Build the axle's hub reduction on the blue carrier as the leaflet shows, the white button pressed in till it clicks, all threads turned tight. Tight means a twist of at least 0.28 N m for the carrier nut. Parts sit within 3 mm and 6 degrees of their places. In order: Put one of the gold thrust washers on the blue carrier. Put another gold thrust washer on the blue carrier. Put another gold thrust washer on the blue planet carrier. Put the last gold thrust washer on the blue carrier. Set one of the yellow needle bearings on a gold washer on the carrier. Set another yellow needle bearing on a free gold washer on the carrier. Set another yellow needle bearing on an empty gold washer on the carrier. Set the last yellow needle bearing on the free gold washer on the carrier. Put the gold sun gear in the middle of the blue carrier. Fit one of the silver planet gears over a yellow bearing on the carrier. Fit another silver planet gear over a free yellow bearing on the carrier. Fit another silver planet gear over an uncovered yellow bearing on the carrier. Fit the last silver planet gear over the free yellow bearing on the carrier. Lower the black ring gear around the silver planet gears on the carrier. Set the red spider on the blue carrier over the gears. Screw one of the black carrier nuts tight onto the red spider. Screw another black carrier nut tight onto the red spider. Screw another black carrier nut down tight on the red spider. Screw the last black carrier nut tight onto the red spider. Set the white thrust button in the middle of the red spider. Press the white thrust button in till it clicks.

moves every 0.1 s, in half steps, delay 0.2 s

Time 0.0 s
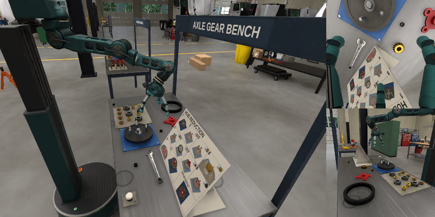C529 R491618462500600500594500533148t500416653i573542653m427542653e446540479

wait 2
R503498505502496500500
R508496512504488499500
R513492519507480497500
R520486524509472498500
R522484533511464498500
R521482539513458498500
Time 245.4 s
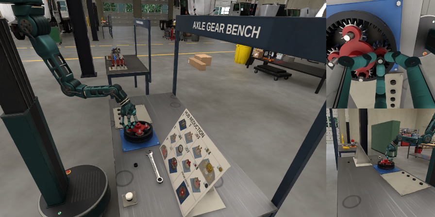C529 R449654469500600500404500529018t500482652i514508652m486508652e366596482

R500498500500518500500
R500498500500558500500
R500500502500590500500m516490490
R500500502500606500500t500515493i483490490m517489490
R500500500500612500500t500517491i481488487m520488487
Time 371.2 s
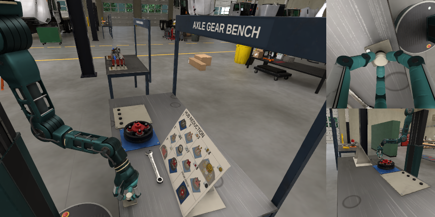C529 R465670364500600500416500554026t500479652i519511652m482510653e387600388

R500488500
R500484500
R500480500
R499464504
R500448512
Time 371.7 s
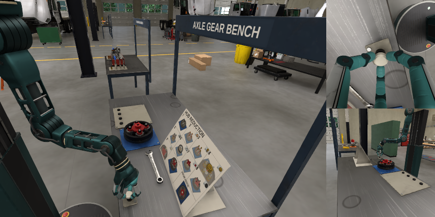C529 R465666364500600500416500554026t500479652i519511652m482510653e387600388

R500450541
R498460573
R496470593
R496474599t500507497i493496497m509495496
R496478599m510494495
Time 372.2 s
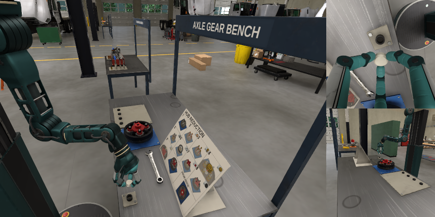C529 R465656373500600500416500554026t500479652i519511652m482510653e385601389

R498478600t500508497i491495496m511493495
R498478600m510493495
R498478600
R496478601
R496478601t500507498i493496497m509494496
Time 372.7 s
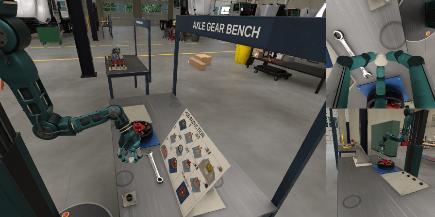C529 R464649402500600500416500554025t500479652i519511652m482510652e388600392

R498478602t500505498i494497498m507495497
R498478602m507495497
R496478599m507495497
R496480601t500506498m507495497
R498482602
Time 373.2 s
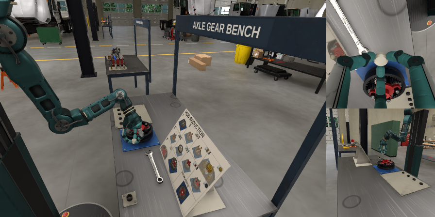C529 R463643430500600500416500554026t500479653i519511652m482510653e397598403

R498484602
R498490602
R496494603
R496498601i493496497m508495496
R497498595t500507497i492496496m509494496
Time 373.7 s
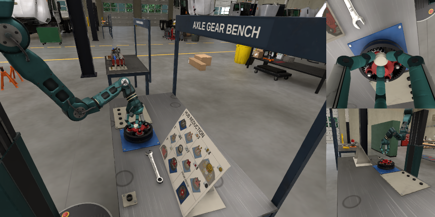C529 R462639458500600500416500554026t500479653i519511652m482510653e405591420

R498498559t500508497i491495496m510493495
R500498520m510493495
Rt500507497i493496497m509494496
Rt500505498i494497498m507495497
Rm507495497
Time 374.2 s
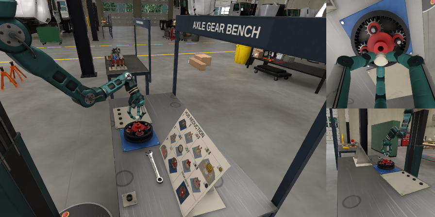C529 R462639474500600500416500554025t500479653i519511652m482510653e408585430

Rm507495497
R500502500i494497497m507495497
hold
R500502498
hold
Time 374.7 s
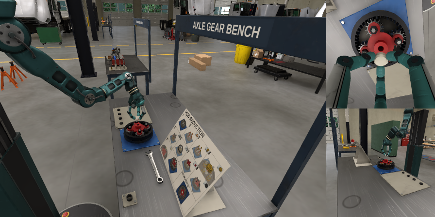C529 R462639474500600500416500554026t500479653i519511652m482510653e408585429

hold
hold
R500520500
R498540498
R498542498
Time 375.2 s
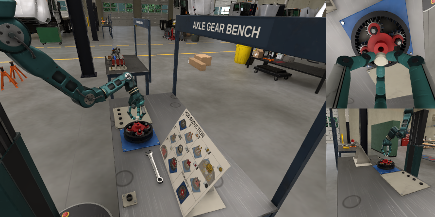C529 R462639473500600500416500554026t500479653i519511652m482510653e408585429

R498532498
R500522500
R500516500
R500508500
Rt500506497i493496497m508494496
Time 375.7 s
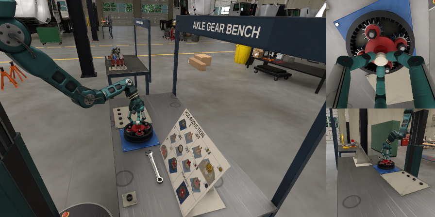C529 R462648473500600500416500554026t500479653i519511652m482510653e408585429

Rt500507497i492496497m509493495
Rt500508497i491495497m510493495
R498506498t500510496i489494495m513492494
R498514498t500516493i481490491m520487489
R498522500t500519491i477487487m524485485
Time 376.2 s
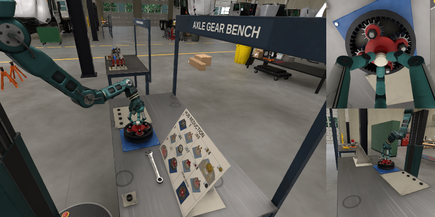C529 R462648473500600501416500554025t500479652i519511652m482510652e408585429

R498526498m524485485
R498530498t500519491m524485485
hold
hold
R498530498t500522488i474485484m528484482
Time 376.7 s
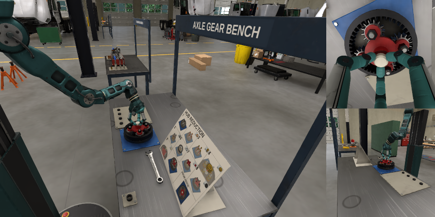C529 R462650473501600501416500554023t500480652i518510651m483510652e409585430

R498534498t500527484i469482478m533481475
R498534498t500528484i468481477m534480474
hold
Rt500528484
hold
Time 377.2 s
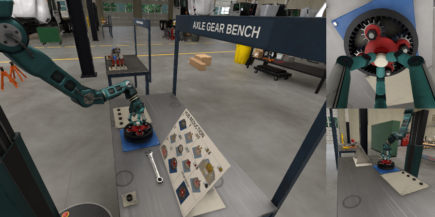C529 R462651473501600502416500554023t500481651i518510650m483510651e409585430

R498528498
R498514498
R498500498
R498498500
hold
Rt500525486i470483480m531482478
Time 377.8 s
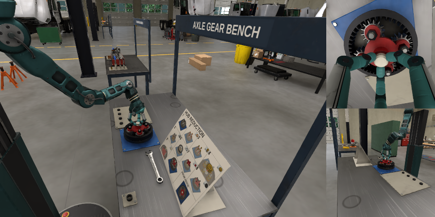C529 R462650473500600501416500554023t500481651i518510651m483510651e408585429

Rt500524487i471483481m531482479
Rt500516492i480489489m522488487
Rt500506498i493496497m508495497
Rt500499500i500500499m499500500
Ri501500500
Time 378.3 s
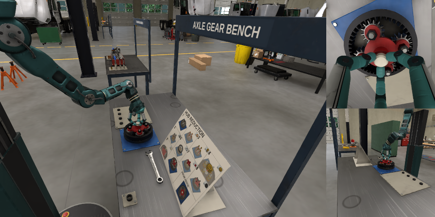C529 R462650473500600500416500554024t500480652i518510651m483510652e408585429

Rt500499499m499500499
hold
R500498500
R500496500
R500492500t500501500
R500488500m501499500
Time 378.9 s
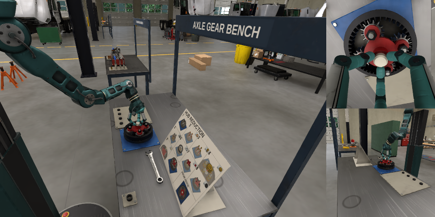C529 R462650473500600500416500554029t500477652i520511651m480511652e408585429

R500484500t500501501i500500501m499501501
R500486500t500503501i495497501
R500490500t500504501i493496501
R500494500t500505500i496498500
Ri498499500m501500500
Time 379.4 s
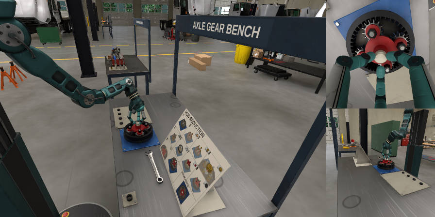C529 R462647473500600500416500554025t500480653i516509653m480512653e408585429

Rt500511495i487493493m515491493
Rt500502500i498499500m502499500
R500502500m503498501
R500504500m499501503
R500510500t500499501m502499501
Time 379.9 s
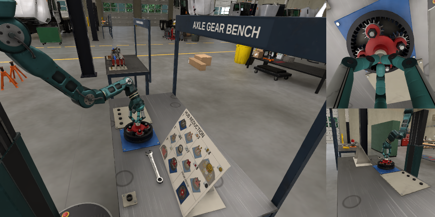C529 R462646473500600500416500554012t500487652i510506651m485509651e408585429

R500514500t500509496i490494494m510494494
R500520498t500501500i501501501m502499500
R502524498t500498501
R498524498
Ri506504504
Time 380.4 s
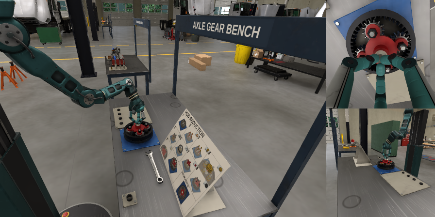C529 R462648473501600501416500554007t500488651i507504649m487507651e408585429

R498524498t500497501i507504504
R498522498t500496502i508505505
R498514498i509505505m501500501
R498502498t500492502i513508505m497501501
R498476498t500485502i520511505m491505501
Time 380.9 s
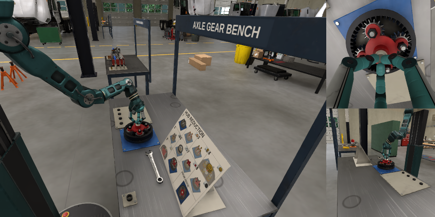C529 R462648473501600501416500554008t500487651i508505650m487507652e408585429

R498446498t500482500i526515504m486508500
R498420498t500484499i518511500m485509500
R498408498t500486499i512507498m484509499
R498406498t500488500i507504498m487508500
R500414500t500492500i504502499
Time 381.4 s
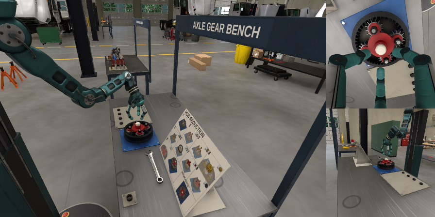C529 R462632473500600501416500554055t500464653i534520654m471516653e408585429

R502448502m495503500
hold
hold
hold
hold
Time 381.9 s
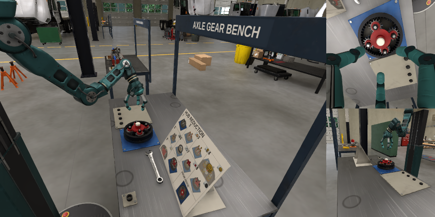C529 R462621473500600500416500554071t500457653i538522653m462522653e410583431

hold
hold
R500500500
hold
hold
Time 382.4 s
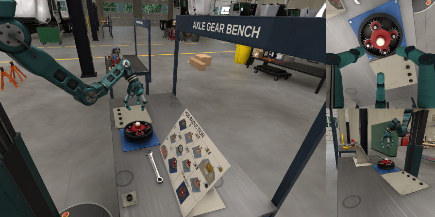C529 R462621473500600500416500554071t500457653i538522653m462522653e410583431

hold
hold
hold
hold
hold
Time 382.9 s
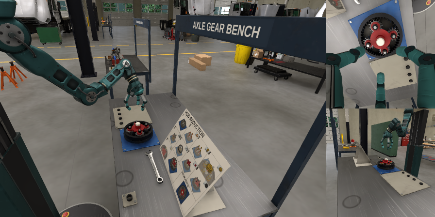C529 R462621473500600500416500554071t500457653i538522653m462522653e410583431

done
